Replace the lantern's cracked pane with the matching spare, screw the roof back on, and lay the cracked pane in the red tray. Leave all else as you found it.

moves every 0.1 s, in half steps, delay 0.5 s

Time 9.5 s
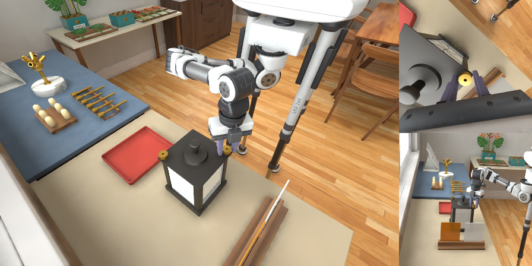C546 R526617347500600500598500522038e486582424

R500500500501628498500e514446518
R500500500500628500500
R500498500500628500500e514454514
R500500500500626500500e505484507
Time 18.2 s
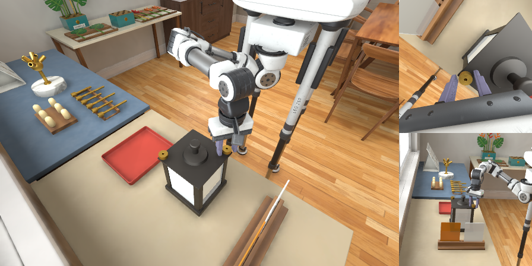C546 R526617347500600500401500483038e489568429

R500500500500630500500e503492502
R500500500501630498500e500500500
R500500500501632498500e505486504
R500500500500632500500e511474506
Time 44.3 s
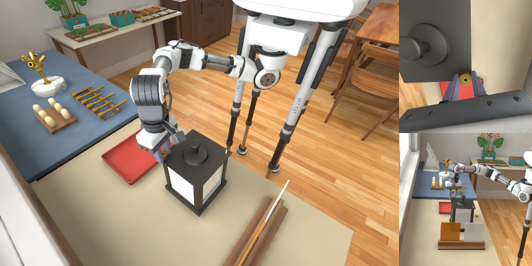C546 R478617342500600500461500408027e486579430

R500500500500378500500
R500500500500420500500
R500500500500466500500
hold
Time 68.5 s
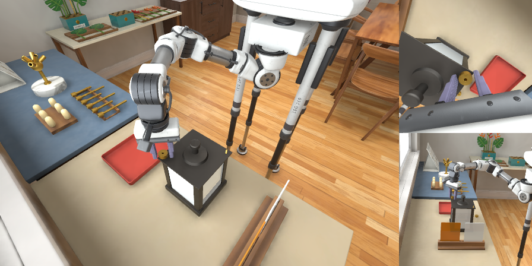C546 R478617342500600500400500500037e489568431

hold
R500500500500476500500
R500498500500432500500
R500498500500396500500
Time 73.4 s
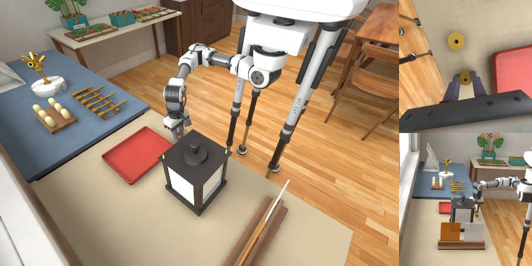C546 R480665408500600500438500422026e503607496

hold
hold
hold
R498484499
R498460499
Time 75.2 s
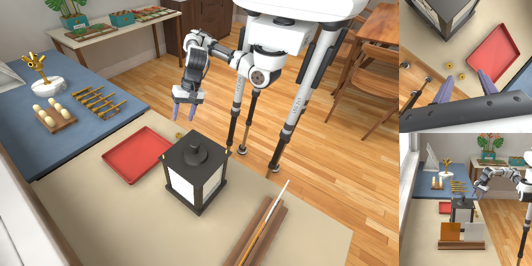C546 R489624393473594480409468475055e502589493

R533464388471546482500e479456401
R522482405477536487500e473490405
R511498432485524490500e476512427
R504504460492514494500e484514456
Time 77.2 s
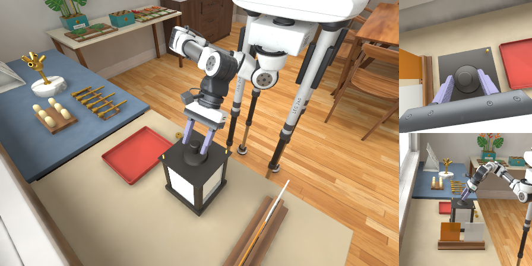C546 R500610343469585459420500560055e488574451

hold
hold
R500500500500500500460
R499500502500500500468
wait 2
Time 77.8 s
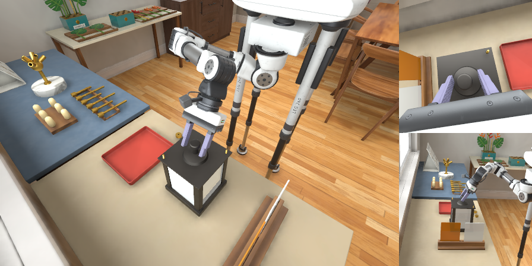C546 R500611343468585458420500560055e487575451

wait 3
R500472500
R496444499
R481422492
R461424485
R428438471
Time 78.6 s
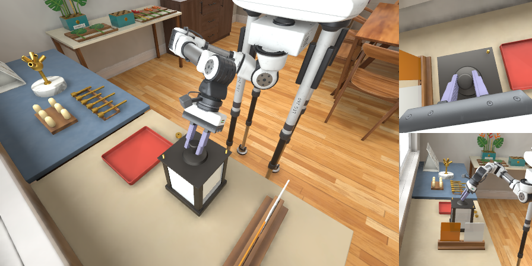C546 R500611343469585458420500560031e487575451

R399454460
R380482456
R376504453
R377530456
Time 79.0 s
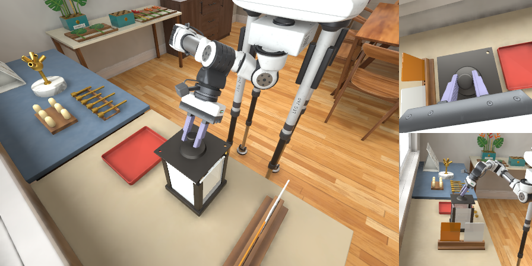C546 R498600342469586459420500560031e488571450

R381546457
R387564462
R393574464
R400584469
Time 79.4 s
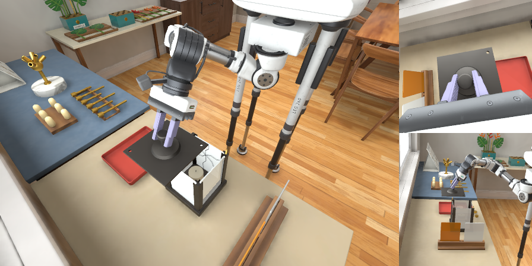C546 R478593334469586459420500560031e488570445

R407592469
R414600473
R422606476
R429612480
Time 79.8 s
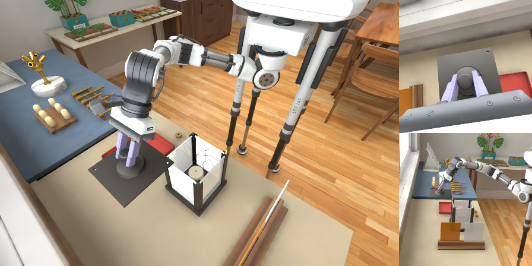C546 R454603325469586458420500560031e486577437

R440616483
R454616487
R471610492502500501500
R485586496
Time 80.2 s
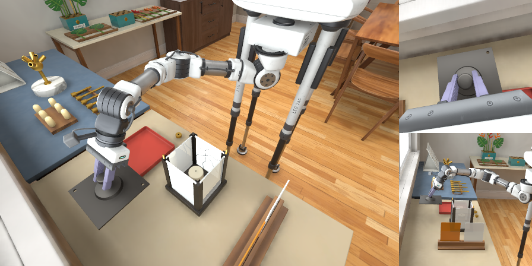C546 R436622319469585458420500560031e484588429

R497558498
R503532500
R503520500
R502508501
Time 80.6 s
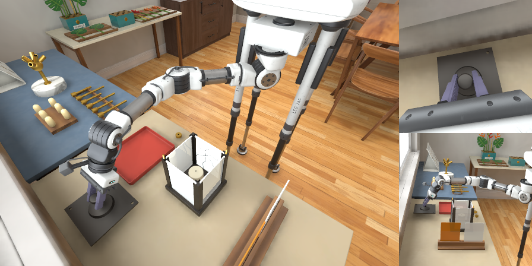C546 R424645316469585458420500560031e484600422

R502508501
hold
hold
R500510500500500500524
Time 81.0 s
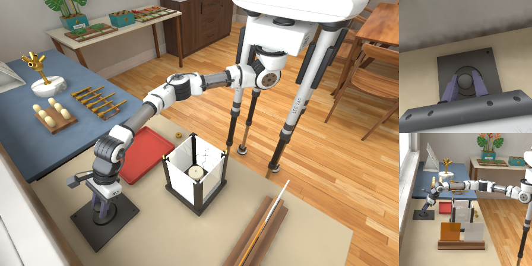C546 R423656316469585459420500560031e484606420

hold
hold
hold
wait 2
R502486504
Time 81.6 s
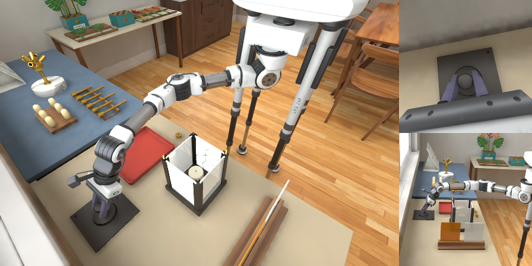C546 R423656316468585458420500560033e484607420

R507458508
R513428516502496501500
R523408523505488504500
R539400534509474505480
R559396544513462503500
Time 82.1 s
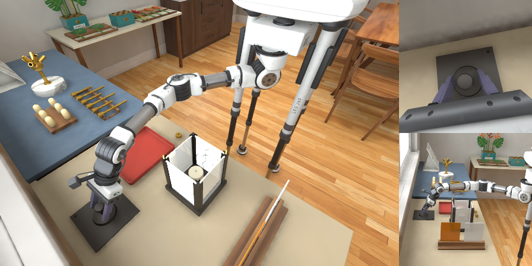C546 R423657316468585458420500560055e484607420

R579400552516452500500e498456557
R592406555515444497500
R602416558515438491500
R611424560513436487500
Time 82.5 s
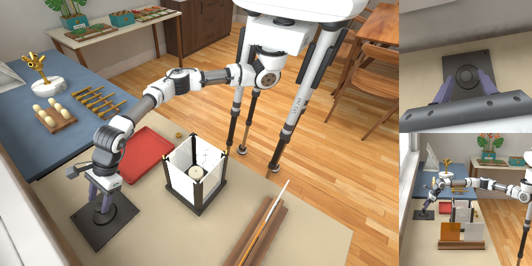C546 R426645319469585458418498557055e483601424

R619432559508434483500
R626442557504432482500
R632454556499432482500
R636466554494432482500
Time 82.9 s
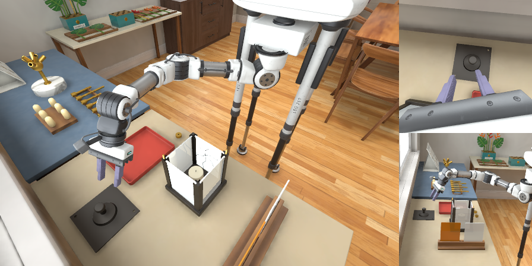C546 R440626328480589459405492530038e483592435

R640478552490434484500
R642492549487438487500
R636506544486446492500
R627520537485452496500
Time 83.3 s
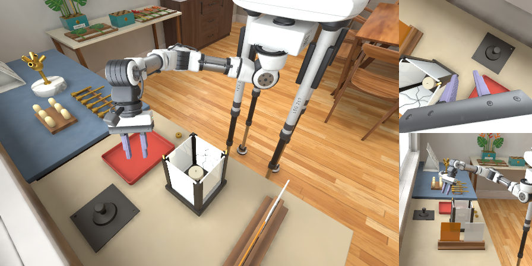C546 R463612340506592461401500485035e484588445

R604526526488462498500
R572528516490474500500
R541520507494486501500
hold
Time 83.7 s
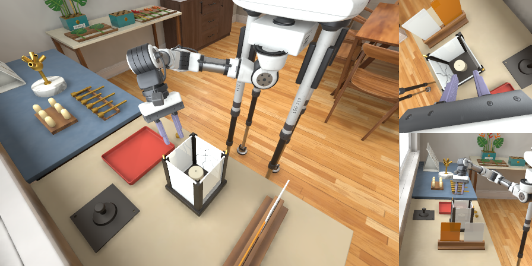C546 R490607351530588464417506444035e484594452

hold
hold
hold
hold
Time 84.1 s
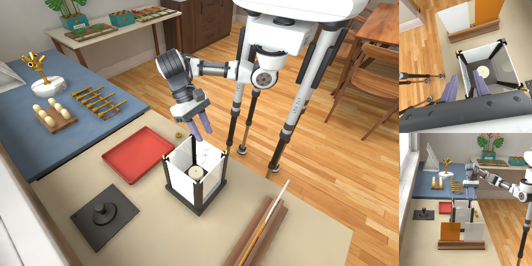C546 R509611357540586467434502425035e484603456

R507518495
R513538490
R518550486
R518550486
R516546490
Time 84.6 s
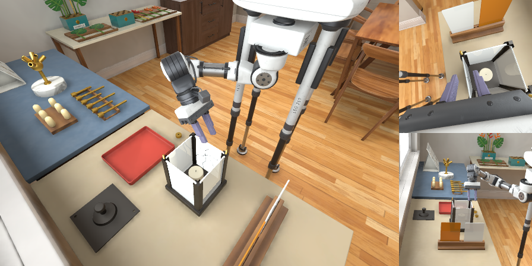C546 R513613357541585467437500423035e484605457

R513538490
R507524495
hold
hold
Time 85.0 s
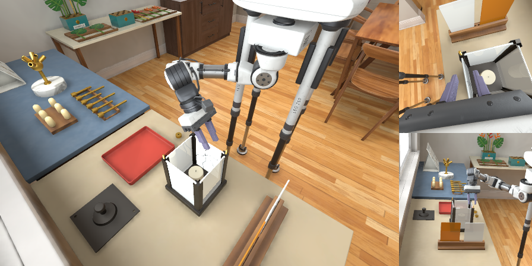C546 R515619355541585467437500423035e484608456

R500500500500500500465
hold
hold
hold
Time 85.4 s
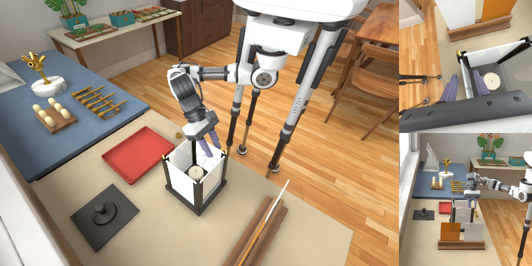C546 R517626354541585467437500423035e485612456

hold
hold
hold
hold
R500472500
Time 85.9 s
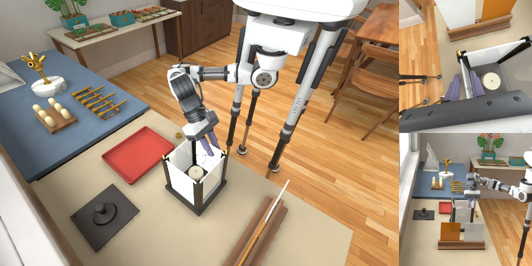C546 R517626354541585467437500423023e485612456

R500442500
R500418500
R500412500
R500410500
R500412500
R500412500
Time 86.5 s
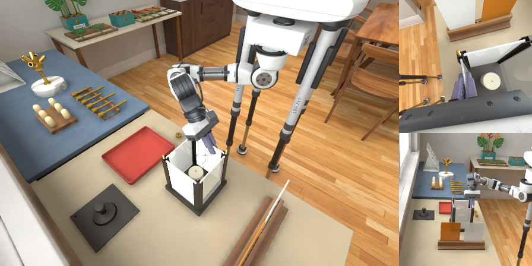C546 R517626354541585467437500423004e485611455

R500412500
R498412499
R498412499
R497414500
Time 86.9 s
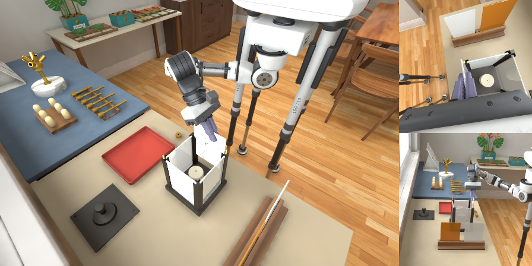C546 R517611354541585467437500423004e483601452

R490420503
R464430513497498500500
R434442522495498503500e510464516
R400466533490498510500e512474543
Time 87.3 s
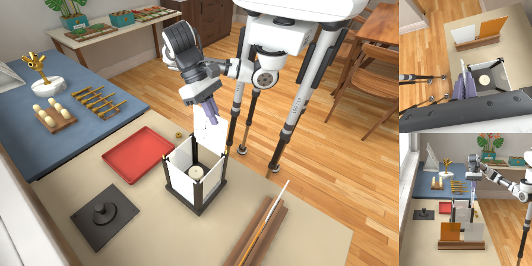C546 R517591354541585467437500422004e484590448

R381492538486500514500e513482561
R372524539482502519500e509508569
R376548537479502519500e505534568
R384568533477502523500
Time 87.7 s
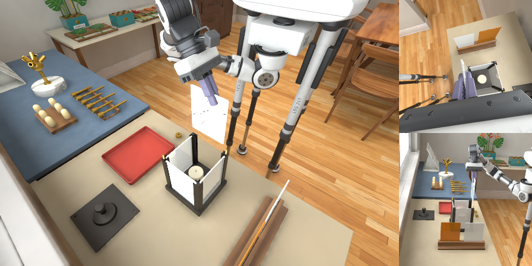C546 R516577354541585467437500422004e485581445

R391578531474502523500
R399588527473502524500
R405594527471504523500
R412600524473504522500
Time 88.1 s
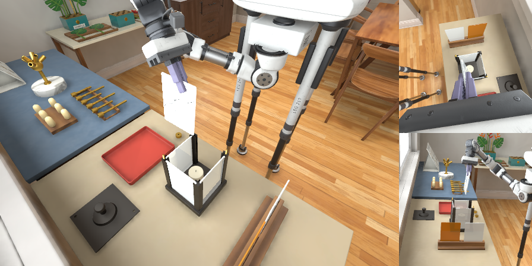C546 R493572361534585459438487422004e487578455

R417602524474502520500
R424606522478500518500
R430610521480500515500
R439606518486500512500
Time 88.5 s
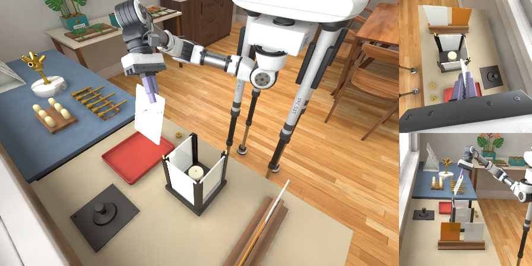C546 R471587367520580444441465427004e488593467

R449598516489500507500
R464574510493498505500
R478550508
R491522505
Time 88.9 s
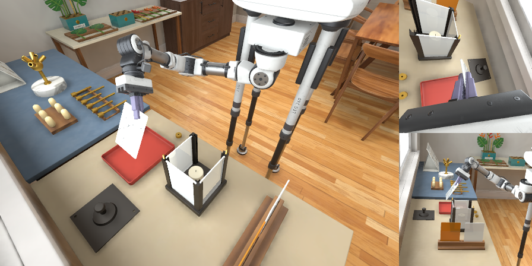C546 R454607372509571430447444436004e491615476

hold
R500500500
hold
hold
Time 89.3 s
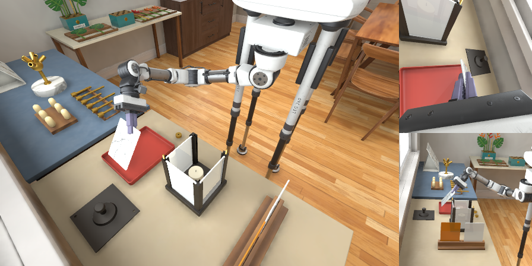C546 R443627375506565424450436441004e496630477

R501516498
R501532498
R502538497500498500500
R501528498
R501522498
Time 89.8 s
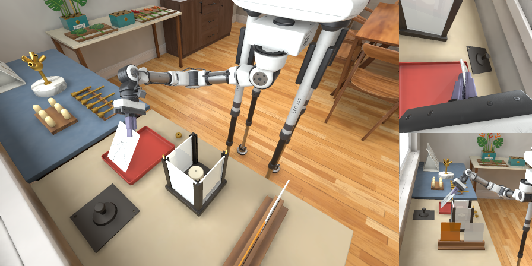C546 R442630375506565424451436441004e497631477

R500518500500500500540
R502514504499500502540
R507514508500500500540
R507516508501500498540
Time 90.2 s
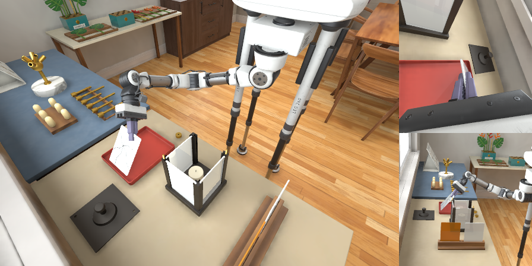C546 R442636375506565424451436441004e498634477

R505516507502500497540
R503512505501500498540
R503514505500500500540
R505520504500500500540
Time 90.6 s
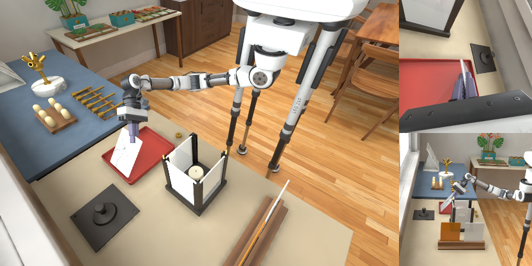C546 R443638375506564424452435441004e499636477

R503522502500500500530
R503524502
R502526504
R505530507
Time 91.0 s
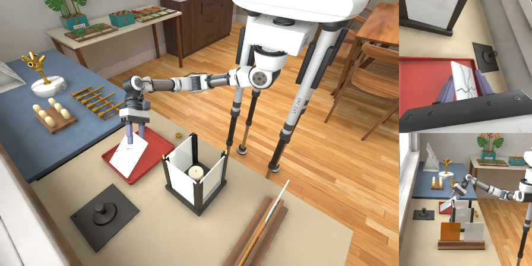C546 R444642377506565424451435441052e500638478

R507534508
R507532508
R505526507503500500500
R505518507507500495500
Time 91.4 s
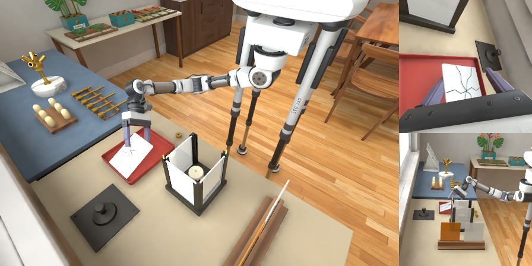C546 R444646377506565424451435441090e502641479

R507512508513500490500
R507510511521500483500
R508508512525500479500
R510508513525500479500
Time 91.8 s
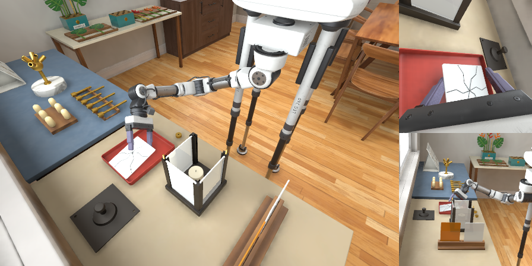C546 R445652379506565424451435441090e505645480

R510506513522500482500
R508504509514500488500
R505500504507500495500
hold
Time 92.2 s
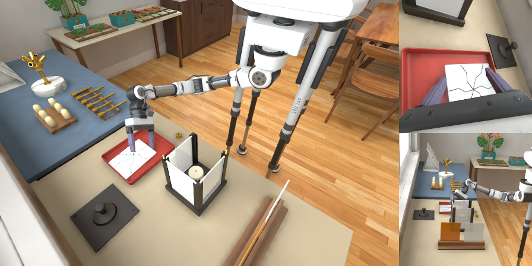C546 R446655380511572431447446435090e503642480

hold
hold
R498474499
R501444498
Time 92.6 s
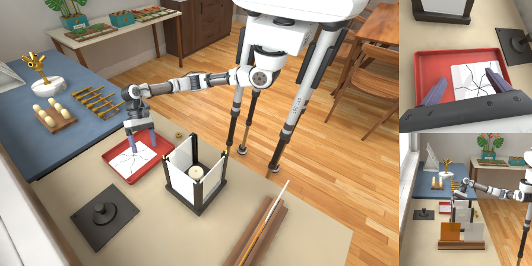C546 R448656382520578440441461429090e499636478

R509414495504508498500
R523402490508516499460
R542396480516528502460
R558398472518534506460
R573404463518540509500
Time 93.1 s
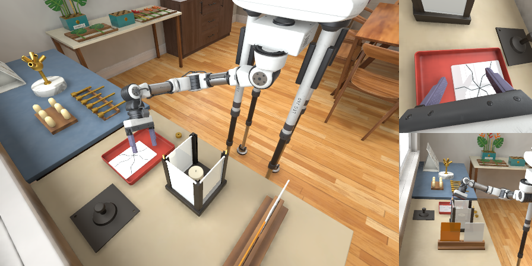C546 R448655382520578441441461429090e499635478

R581410459517542511461
R586416456513546510500
R590424451508546509500
R595434448502546504500
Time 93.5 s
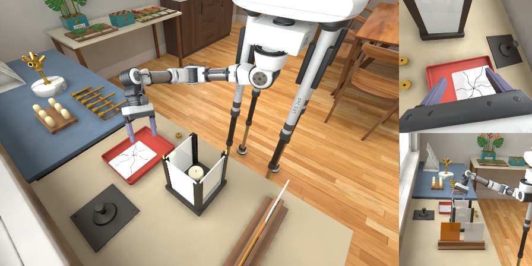C546 R452636380513581444434465433089e495624479

R600440442497544498500
R604448440492544491500
R608454435488542486500
R612464433486542482500e486440418
